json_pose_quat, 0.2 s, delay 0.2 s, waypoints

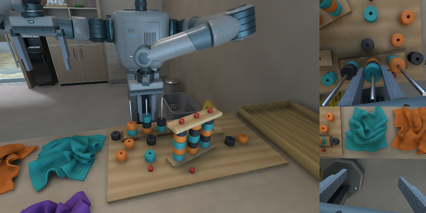R 434 -358 312, 0 0 -100, 0 -100 0, 128. L 488 2 102, 0 0 -100, 14 -99 0, 40. Base. Camera 1102 -14 495, -87 10 -48, 11 99 2
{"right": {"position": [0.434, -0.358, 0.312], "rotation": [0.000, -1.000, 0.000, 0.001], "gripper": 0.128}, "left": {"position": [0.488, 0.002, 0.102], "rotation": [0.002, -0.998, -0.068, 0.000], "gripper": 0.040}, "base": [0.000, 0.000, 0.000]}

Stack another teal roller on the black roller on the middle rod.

{"right": {"position": [0.434, -0.357, 0.312], "rotation": [0.000, -1.000, 0.000, 0.000]}, "left": {"position": [0.488, 0.002, 0.098], "rotation": [0.001, -0.998, -0.068, 0.002], "gripper": 0.031}}
